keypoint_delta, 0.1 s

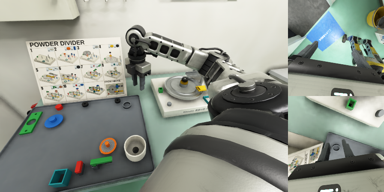R -25 316 428, 1 100 -1, 68 -1 -73, 38. L -428 224 -287, 0 100 0, 68 0 73, 110. Base. Head -47 42. Camera 422, 0 67 74, 100 0 0

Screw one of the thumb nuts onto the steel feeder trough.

R483505501492500493504500507 L500500500 B500500500
